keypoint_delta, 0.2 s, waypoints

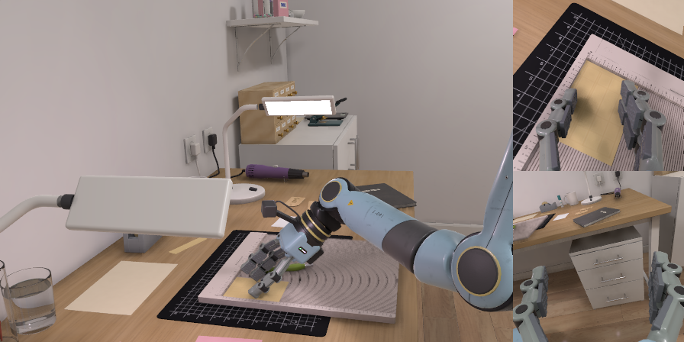R 849 362 1258, -94 12 31, 32 19 93, 104. L -32 435 859, -74 67 5, -10 -17 98, 50. Camera 1214, -1 25 97, 100 6 0

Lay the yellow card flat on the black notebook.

R500500500 L501504500500501499501501499
